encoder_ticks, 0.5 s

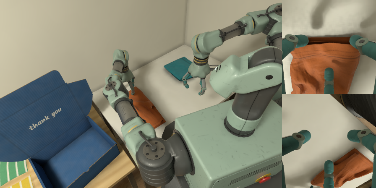R joints 118 33 -105 124 137 -93 -1, 384 -118 179, 0 0 -100, -43 90 0, 68, tips 0 -42 147, 36 21 147, -36 21 147. L joints 81 12 -74 36 -143 116 -62, 659 182 37, -6 -2 -100, 70 -72 -3, 75, tips 0 46 146, 39 -23 147, -39 -22 146. Torso joints 278. Base. Camera -149 265 785, 70 -13 -71, -30 -95 -11
3387,2419,854,3457,3610,988,2034,68,0,-42,147,36,21,147,-36,21,147,2975,2189,1210,2461,423,3364,1347,75,0,46,146,39,-23,147,-39,-22,146,278,0,0,2048

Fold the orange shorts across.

3387,2419,854,3457,3610,988,2034,68,0,-42,147,36,21,147,-36,22,147,2964,2185,1213,2452,424,3347,1350,75,0,46,146,40,-23,147,-39,-23,146,278,0,0,2048
